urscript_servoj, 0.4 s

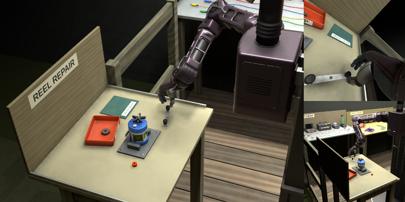R joints 81 50 -125 118 23 -72 120, 442 -210 46, 0 0 -100, 91 -41 0, 28, tips 12 19 105, 20 60 105, 5 60 105, -8 34 55, -17 33 50. Torso joints 755. Base. Camera -99 1067 1075, 35 -73 -59, -92 -39 -6
servoj([1.4195, 0.8666, -2.1873, 2.0643, 0.4080, -1.2578, 2.0998])
rq_move(166)
set_thumb([0.012, 0.019, 0.105])
set_index([0.020, 0.060, 0.105])
set_middle([0.005, 0.060, 0.105])
set_ring([-0.008, 0.034, 0.055])
set_little([-0.017, 0.033, 0.050])
set_torso([0.755])
set_base([0.000, 0.000, 0.0000])

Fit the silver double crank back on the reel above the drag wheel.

servoj([1.3692, 0.8513, -2.1865, 2.0229, 0.3691, -1.2388, 2.1198])
set_ring([-0.008, 0.033, 0.054])
set_base([0.000, 0.000, -0.0001])
